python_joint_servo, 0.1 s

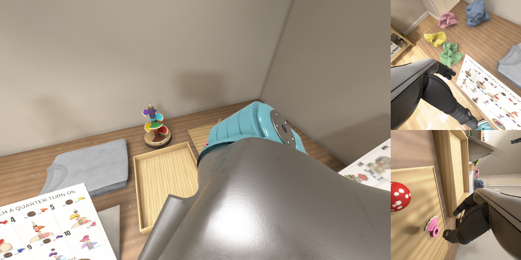R joints -44 16 63 100 101 -67 -130, 155 -566 78, 51 -39 -77, 63 77 4, 24, tips 15 20 124, 15 74 125, 6 44 74. L joints 89 12 -38 62 50 -115 65, 586 131 405, -31 -40 -86, -79 -40 47, 96, tips 15 12 123, 21 -106 124, 4 -106 125. Torso joints 349. Base. Head -71 43. Camera 81 -78 630, 24 -69 -69, -94 -33 0
right.servo_j([-0.766, 0.272, 1.095, 1.752, 1.769, -1.162, -2.271])
right.gripper.move(0.024)
right.move_thumb(0.015, 0.020, 0.124)
right.move_index(0.015, 0.074, 0.125)
right.move_middle(0.006, 0.044, 0.074)
left.servo_j([1.557, 0.210, -0.665, 1.078, 0.874, -2.011, 1.137])
left.gripper.move(0.096)
left.move_thumb(0.015, 0.012, 0.123)
left.move_index(0.021, -0.106, 0.124)
left.move_middle(0.004, -0.106, 0.125)
torso.move(0.349)
base.move(0.000, 0.000, 0.000)
head.move(-1.234, 0.756)

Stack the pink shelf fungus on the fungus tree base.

right.servo_j([-0.744, 0.285, 1.074, 1.700, 1.760, -1.166, -2.312])
right.move_index(0.015, 0.073, 0.125)
right.move_middle(0.007, 0.044, 0.074)
left.servo_j([1.556, 0.211, -0.664, 1.079, 0.874, -2.012, 1.137])
head.move(-1.232, 0.756)
